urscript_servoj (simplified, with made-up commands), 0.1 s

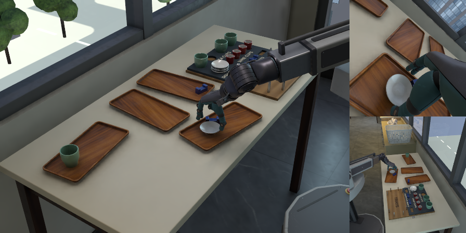R joints -77 79 83 -36 -64 74, 280 583 874, 0 0 -100, 97 25 0, 81, tips 15 -1 122, 24 94 122, 6 96 123, -9 31 79, -18 33 70. Torso joints 680. Base. Camera -766 1338 1755, 72 -42 -56, -52 -86 -2
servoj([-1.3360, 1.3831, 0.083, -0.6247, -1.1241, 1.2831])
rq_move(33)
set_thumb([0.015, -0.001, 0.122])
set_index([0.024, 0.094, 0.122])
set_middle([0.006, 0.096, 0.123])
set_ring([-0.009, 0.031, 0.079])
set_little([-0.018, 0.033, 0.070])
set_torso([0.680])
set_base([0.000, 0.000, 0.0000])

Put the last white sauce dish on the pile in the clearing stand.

servoj([-1.3363, 1.3592, 0.085, -0.6311, -1.1050, 1.2996])
rq_move(60)
set_thumb([0.015, 0.005, 0.122])
set_index([0.024, 0.091, 0.123])
set_middle([0.006, 0.091, 0.123])
set_ring([-0.009, 0.031, 0.078])
set_little([-0.018, 0.033, 0.071])
